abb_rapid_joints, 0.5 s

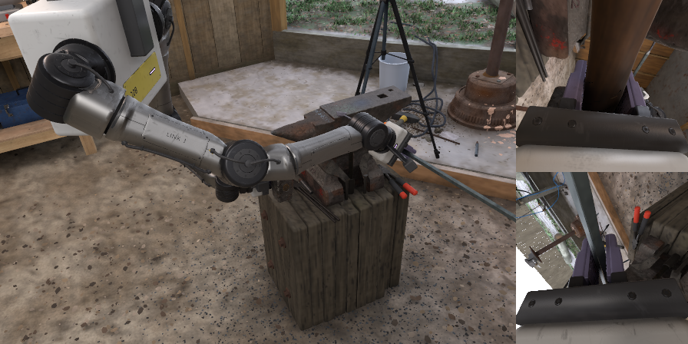R joints 51 -7 -44 46 -150 40 88, 721 86 777, 62 45 -64, -52 -38 -77, 13. L joints -13 10 -37 94 -91 -68 13, 369 170 647, 86 50 -8, 6 5 100, 37. Torso joints 273. Base. Camera 548 -928 1433, -18 80 -57, 98 15 -10
T_ROB_R: MoveAbsJ [50.8,-7.0,-43.6,45.7,-149.8,40.1,87.9], vmax, fine, tool0;
T_ROB_R: g_MoveTo 12.9;
T_ROB_L: MoveAbsJ [-13.3,9.7,-37.5,93.7,-90.8,-68.1,12.6], vmax, fine, tool0;
T_ROB_L: g_MoveTo 36.9;
Set_torso [272.9];
Set_base [0.0,0.0,0.0];

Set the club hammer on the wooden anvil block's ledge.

T_ROB_R: MoveAbsJ [51.1,-7.3,-43.6,44.9,-149.6,39.7,87.6], vmax, fine, tool0;
T_ROB_R: g_MoveTo 0.4;
T_ROB_L: MoveAbsJ [-7.4,8.7,-37.2,78.2,-92.0,-66.7,25.0], vmax, fine, tool0;
T_ROB_L: g_MoveTo 0.0;
Set_base [0.0,0.1,0.0];
